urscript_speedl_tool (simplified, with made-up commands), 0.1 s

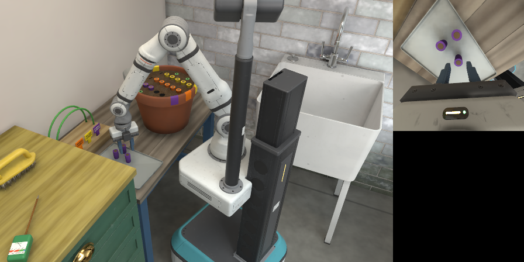R -292 968 1134, 0 100 0, 89 0 46, 38. Base. Camera 1046, 1 61 79, 100 -1 0

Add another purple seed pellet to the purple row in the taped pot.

speedl(in_tool([0.000, 0.000, 0.017, 0.00, 0.00, 0.00]), a=5)
rq_move(166)
set_base([0.000, 0.000, 0.00])
